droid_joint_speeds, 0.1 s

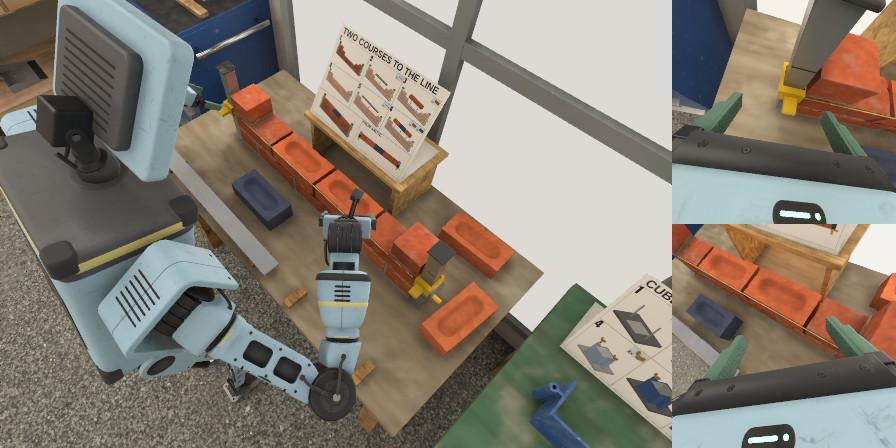R joints 44 56 -24 125 -114 68 3, 478 -232 293, 52 48 -70, 68 -73 0, 110. L joints 7 55 13 114 -132 60 14, 482 488 222, 71 0 -71, 0 -100 1, 110. Torso joints 475. Base. Camera 75 -637 1191, 35 39 -85, 74 -67 0

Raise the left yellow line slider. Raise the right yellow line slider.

[-0.27, 0.15, 0.12, -0.02, -0.07, -0.21, 0.02, 0.00, -0.27, -0.10, 0.14, 0.29, -0.16, 0.04, 0.13, 0.36, 0.000, 0.000, 0.000, 0.00]
